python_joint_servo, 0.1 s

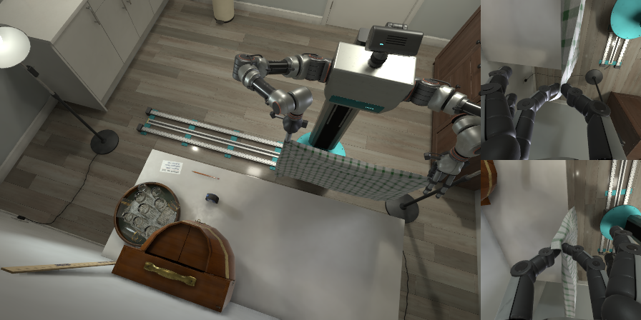R joints 122 54 -93 101 -75 101 48, 497 -283 1247, 19 -1 -98, -98 0 -19, 0, tips 0 -9 145, 23 77 145, 0 7 148, -23 78 145. L joints 121 58 -85 123 111 -102 67, 497 305 1247, 19 0 -98, -98 1 -19, 0, tips 0 8 146, 23 -77 145, 0 -7 148, -23 -78 145. Torso joints 724. Base. Camera 1069 -283 2272, -37 -15 -92, -31 95 -3
right.servo_j([2.126, 0.947, -1.623, 1.760, -1.317, 1.771, 0.832])
right.gripper.move(0.000)
right.move_thumb(0.000, -0.009, 0.145)
right.move_index(0.023, 0.077, 0.145)
right.move_middle(0.000, 0.007, 0.148)
right.move_ring(-0.023, 0.078, 0.145)
left.servo_j([2.104, 1.020, -1.485, 2.141, 1.931, -1.783, 1.161])
left.gripper.move(0.000)
left.move_thumb(0.000, 0.008, 0.146)
left.move_index(0.023, -0.077, 0.145)
left.move_middle(0.000, -0.007, 0.148)
left.move_ring(-0.023, -0.078, 0.145)
torso.move(0.724)
base.move(0.000, 0.000, 0.000)

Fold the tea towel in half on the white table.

right.servo_j([2.059, 0.936, -1.642, 1.772, -1.340, 1.717, 0.848])
right.move_thumb(0.000, 0.019, 0.129)
right.move_middle(0.000, -0.034, 0.118)
right.move_ring(-0.023, 0.077, 0.145)
left.servo_j([2.045, 1.049, -1.527, 2.155, 1.876, -1.742, 1.129])
left.move_thumb(0.000, -0.020, 0.128)
left.move_index(0.023, -0.078, 0.145)
left.move_middle(0.000, 0.034, 0.117)
torso.move(0.725)
